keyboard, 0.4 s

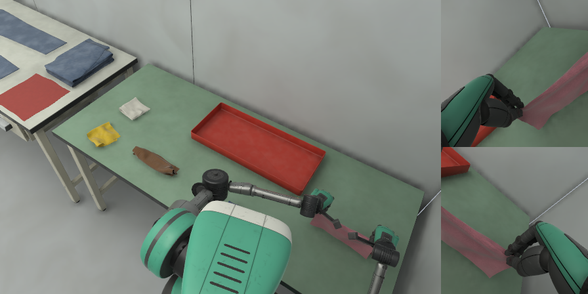R 588 1132 535, 12 98 15, 53 -19 82, 0, tips 16 40 124, 25 49 125, 6 49 125, -10 43 56, -22 42 51. L 423 1135 666, 11 99 12, -69 16 -71, 0, tips 16 -41 125, 24 -51 126, 6 -49 124, -10 -43 56, -22 -42 51. Base. Camera 1274, 2 76 65, 100 -3 0

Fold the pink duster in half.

R> a14 f7 s18 i1 l1 L> a14 f7 s17 i1 l1
